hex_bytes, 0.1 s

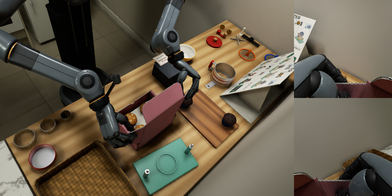R 38 639 284, 75 66 -4, -5 0 -100, 0, tips 16 34 122, 24 49 123, 6 53 124, -14 61 120. L 234 636 456, -7 67 -74, -100 0 9, 0, tips 16 -34 123, 24 -48 124, 6 -53 125, -14 -61 121. Base. Camera 819, 11 82 56, 99 -13 0

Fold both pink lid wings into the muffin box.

7F67DA7FB7AD800862FFF8008008008008008008007F28018008008007FF82A7FE8548057A9FFF800800800800800800800800800800800800800800800
